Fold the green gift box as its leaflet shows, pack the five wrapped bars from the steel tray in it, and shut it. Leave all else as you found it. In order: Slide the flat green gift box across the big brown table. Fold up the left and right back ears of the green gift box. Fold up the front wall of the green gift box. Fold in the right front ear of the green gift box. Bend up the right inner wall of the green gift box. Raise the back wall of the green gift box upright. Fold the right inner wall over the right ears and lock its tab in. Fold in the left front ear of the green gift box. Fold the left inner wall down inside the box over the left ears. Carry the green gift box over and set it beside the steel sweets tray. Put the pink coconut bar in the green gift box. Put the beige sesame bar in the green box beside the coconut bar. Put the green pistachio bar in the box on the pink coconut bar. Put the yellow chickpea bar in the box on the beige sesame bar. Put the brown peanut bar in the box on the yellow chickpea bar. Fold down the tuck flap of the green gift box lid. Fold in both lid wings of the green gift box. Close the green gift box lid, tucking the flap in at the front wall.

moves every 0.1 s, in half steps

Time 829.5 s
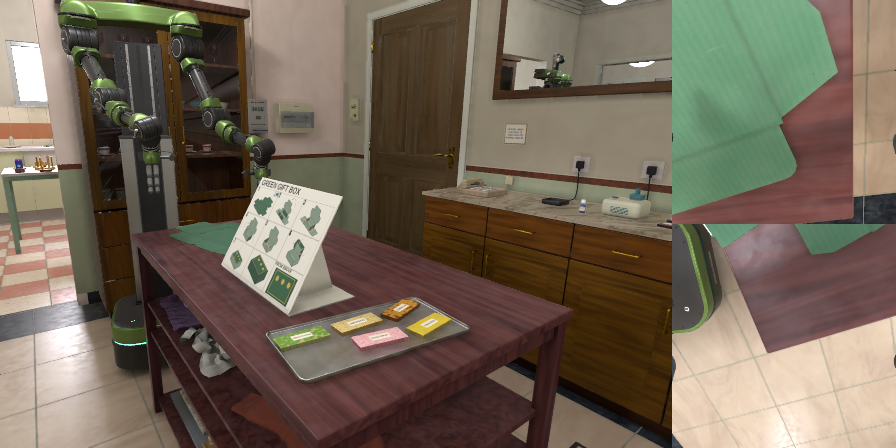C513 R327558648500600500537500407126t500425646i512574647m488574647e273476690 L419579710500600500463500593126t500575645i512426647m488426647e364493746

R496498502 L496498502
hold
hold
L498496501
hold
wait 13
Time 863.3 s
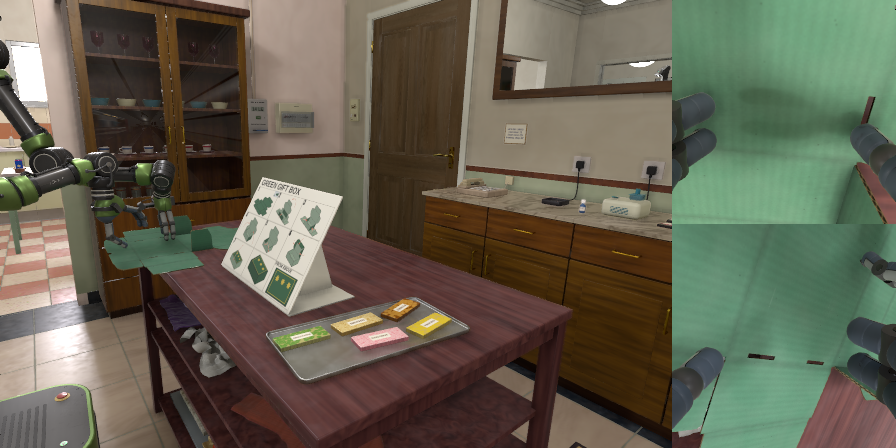C513 R337583572533581549538441572074t500454645i512545647m488545647e280539486 L345597621503600501444501583079t500549646i512452647m488452647e268530595

R420508482527562493500 L505524487
R421526489528562488500 L502524495
R421544495524560485500 L499524498502500499500
R434546498520548485500 L499520498
R461532500511528491500 L498520501
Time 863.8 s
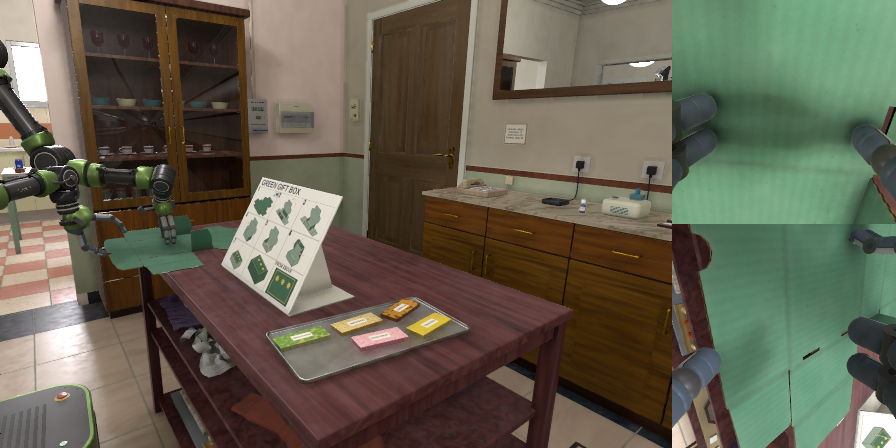C513 R321590570560568542555426540074t500454645i512545647m488545647e281535470 L346600620503600502444500583080t500550646i512453646m488453647e270529595

R485514500
Li500498501
Lt500499500
Li500497501
R501500502 Li500497502
hold
R503500503 Li500496502m500499500
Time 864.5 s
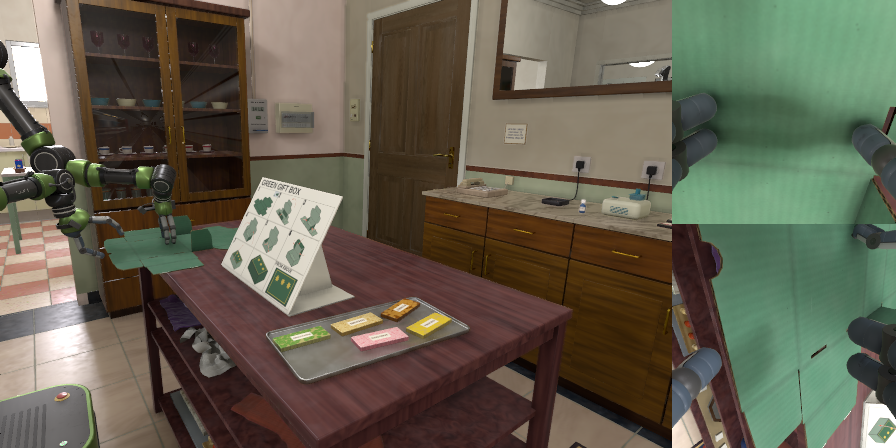C513 R320591570562567541555426537074t500454645i512545647m488545647e283535469 L346600620503600501445501583080t500550645i512453646m488453647e270529595

R506502504
Lt500498501m500498500
Lm500499500
Li500495502
Lm500501500
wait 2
R504520505 Li500494502
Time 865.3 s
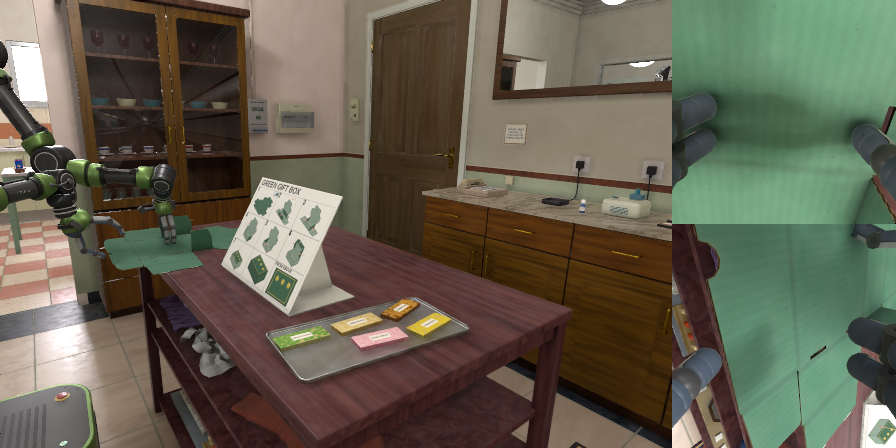C513 R321591570562567541555426538074t500454645i512545647m488545647e283535469 L346600620503600501445501583080t500549646i512453647m488452647e270529595

R510538509
R519546514
R525538517
R534522522 Li500493501
R537508525
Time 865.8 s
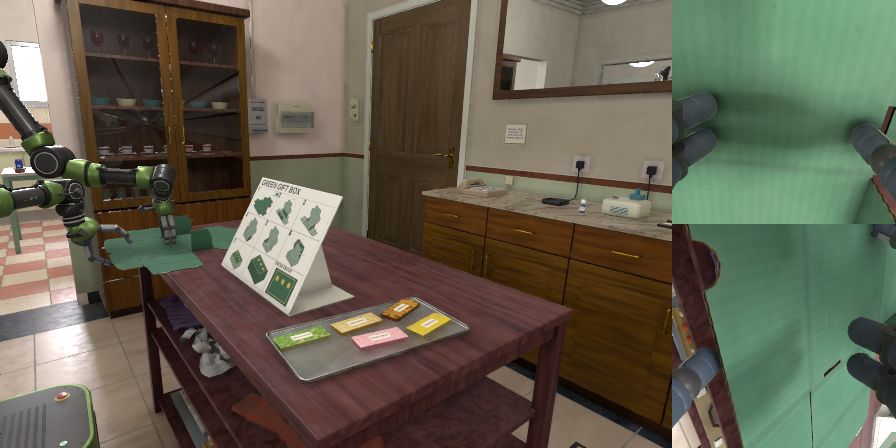C513 R325598573562567541555426538074t500454645i512545647m488545647e282536473 L346599620503600501445501583079t500549646i512453647m488452647e270529595

R532488523 Lt500499500
R519474514
R513456510
R513446510 Lt500499500i500493501
R517440514t500505501 Li500493500
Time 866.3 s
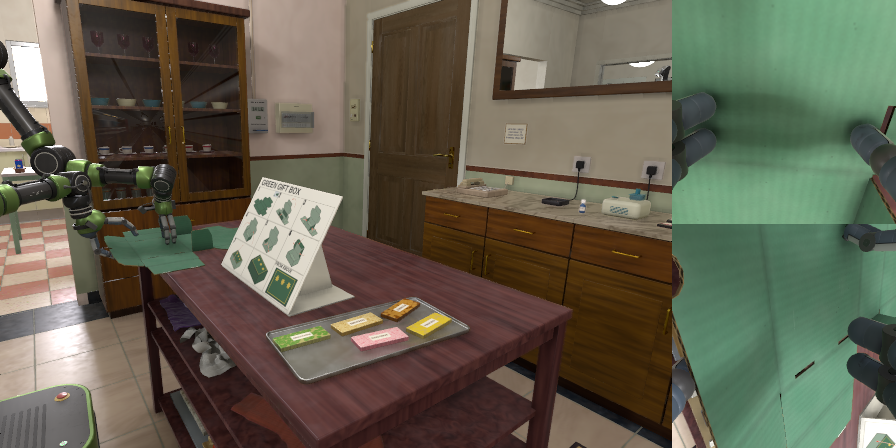C513 R329591576561567541556426538079t500449645i512545647m488545647e281537477 L346599620504600501444501583079t500549645i512453647m488452647e270529595

R523440518
R532444523t500507501 Li500492500
R539450529t500508500
R546458535t500509500
R552466539t500510500
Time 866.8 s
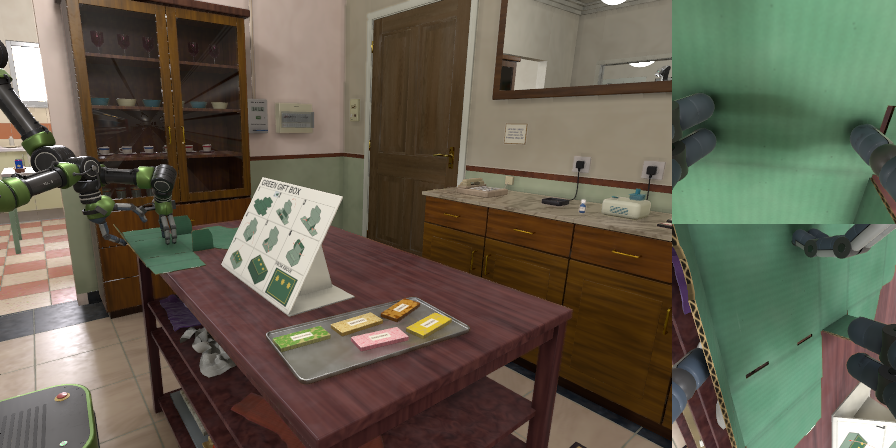C513 R336581580561568541556426538078t500450645i512545647m488545647e282538483 L346600620503600501444501583079t500548645i512452646m488452647e270529595

R554480540t500510500
R557490541t500510500 Lt500500501i500493501
R554502540t500510500
R551510537t500510500 Lt500501500
R542516532t500510500
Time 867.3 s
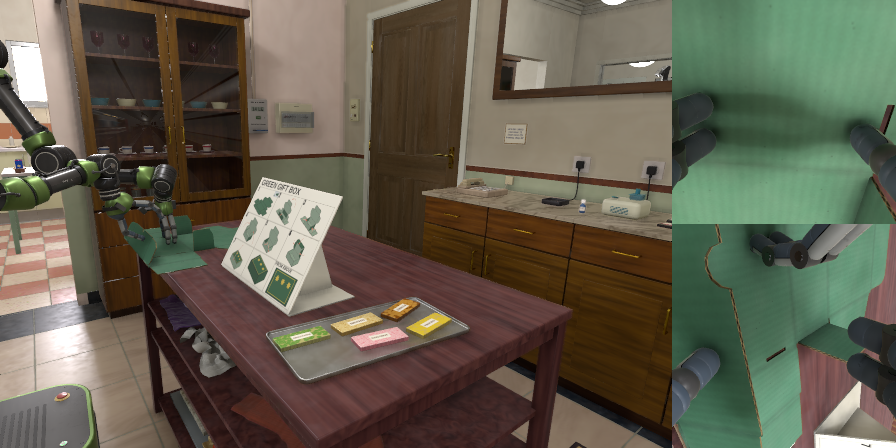C513 R346581587561568541556426538075t500453645i512545647m488545647e286539494 L347600620503600502444501583080t500548646i512451646m488452647e270529595

R533520525
R521516517
Rt500503500
R507504506
Rt500502501
Rt500501501 Li500494502
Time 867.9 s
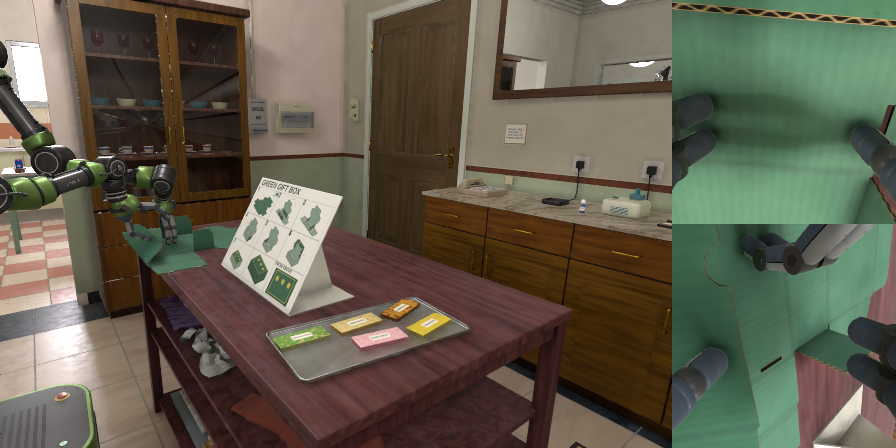C513 R350583590561568541556427538070t500458645i512545647m488545647e287540497 L347600620504600502444501583080t500549645i512451646m488452647e270529595

Rt500500501 Lt500501501i500495502
Rt500499501
Rt500499501
Rt500498501 Lt500502500
hold
Rt500497500 Li500495500
Rt500497500
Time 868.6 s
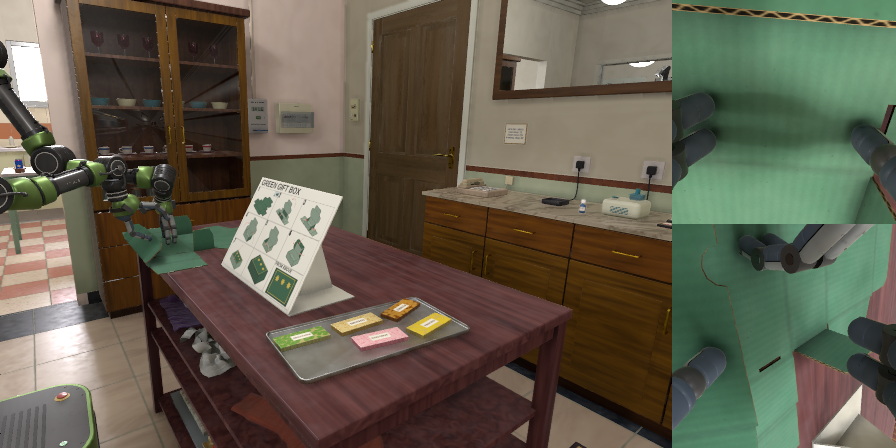C513 R350583590561568541556427538072t500456646i512545647m488545647e287540498 L347599620504600501444501583080t500549646i512452647m488452647e270529595

Rt500496500
hold
Rt500496500
Rt500495500
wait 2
Rt500495501
hold
Rt500494501
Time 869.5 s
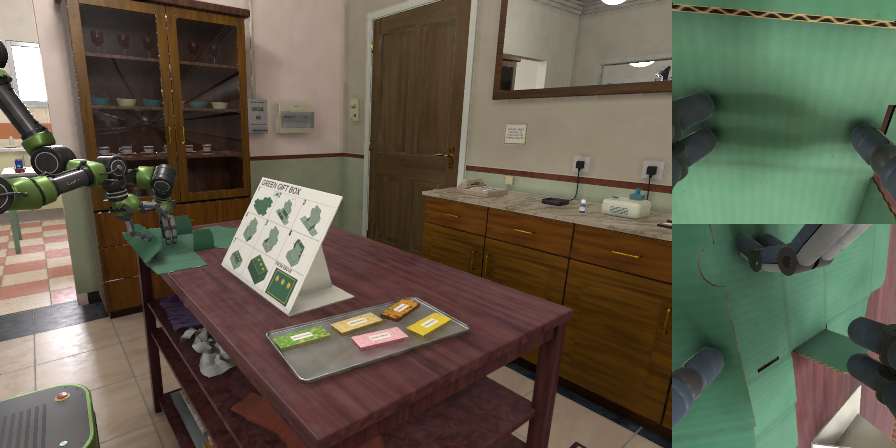C513 R350582590561568541556427538073t500455645i512545647m488545647e288540498 L347600620504600502444501583080t500549645i512452646m488452647e270529595

hold
hold
Rt500494500
Rt500493500
hold
Li500496501
Rt500493500
hold
hold
Rt500493500
Rt500492500
Li500496502
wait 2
Rt500492499
R493502494 Li500496501
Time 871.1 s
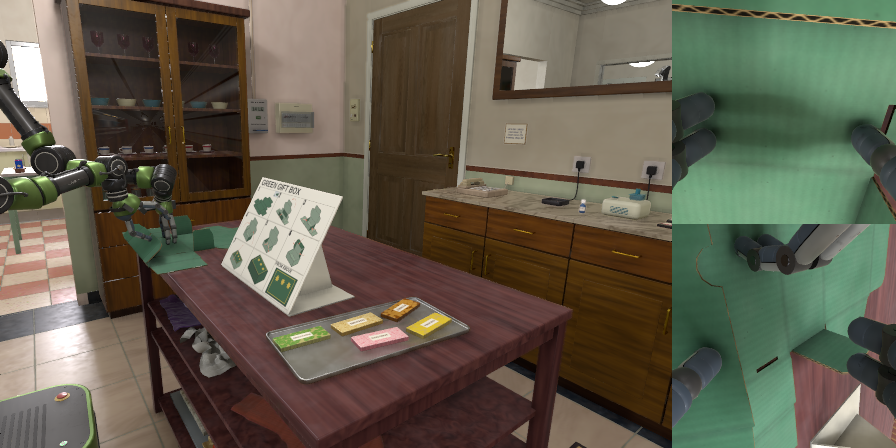C513 R350582590561568541556426538074t500454646i512545647m488545647e288540498 L347599620504600501444501583080t500549645i512452647m488452647e270529595

R476488480501498497500
R456482465501496497500t500494500
R441484456t500498500
R441496449502490499500t500500501
R454508448502478499500t500502501
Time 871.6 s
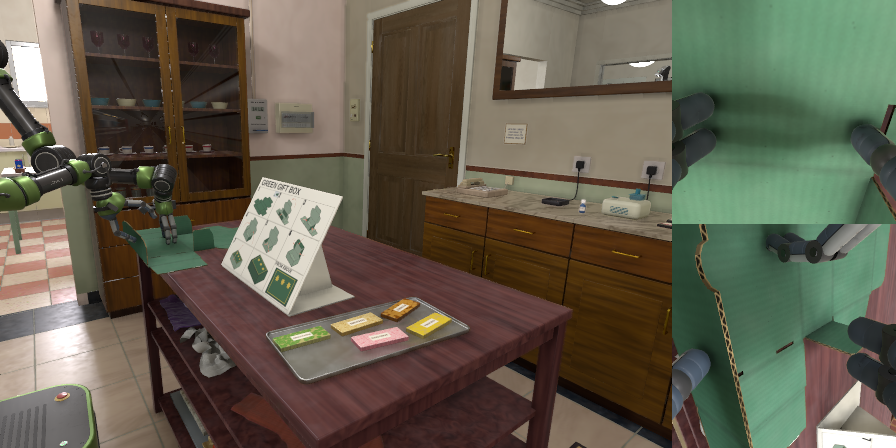C513 R341580582560567544554426540081t500447645i512545647m488545647e283539488 L347599620504600501444501583080t500549645i512452647m488452647e270529595

R472512451503466501500t500505501
R491510454501456502500t500506500
R501508458501450502500
R509506461501446502500 Lt500502501
R510506463501446502500
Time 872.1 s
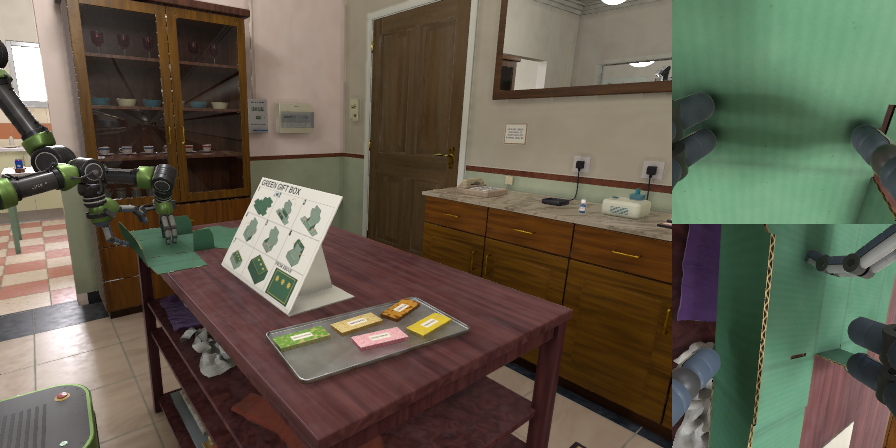C513 R339582573540567562538426555075t500453646i512545647m488545647e275537478 L347599620504600501444501583080t500549646i512452647m488452647e270529595

R513506464503446501500
R511506465501446502500 Li500496500
R511506465501446502500
R511506465501446502500 Li500498500m500501500
R511506465501446502500 Lt500497499i500503500m500504500
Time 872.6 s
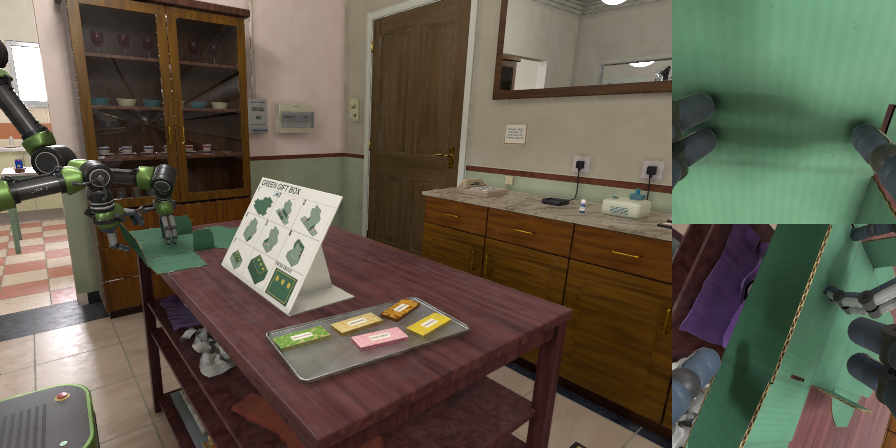C513 R340583566514567573518426564075t500453646i512545647m488545647e269537482 L347600620503600502444500583080t500549646i512452646m488452647e271529595

R513506466501446502500 Lt500494499i500505500m500506500
R512506467501444502500 Li500505501m500504500
R510504474501454502500 Li500503501m500503500
R504502483500472500500 Lt500496500m500502500
L491520500501500502500t500498500i500502501m500501500
